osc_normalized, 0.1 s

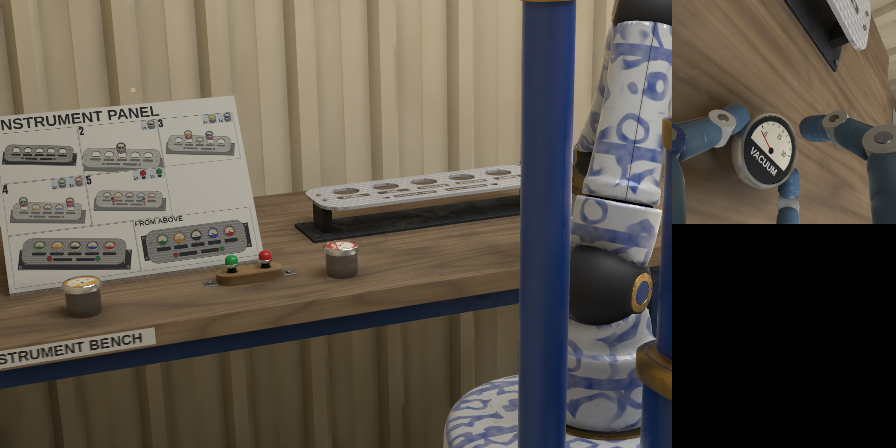R 548 -240 61, 78 -26 -56, 0 -91 41, 49, tips 0 -37 147, 19 11 143, -31 23 146. Base. Camera -981 688 554, 91 -31 -28, -33 -94 -4

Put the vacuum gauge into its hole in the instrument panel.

[0.000, 0.000, 0.019, 0.000, 0.000, 0.000, 0.51, 0.000, 0.000, 0.000, 0.000, 0.000, 0.000, -0.003, -0.013, 0.001, 0.000, 0.000, 0.000]
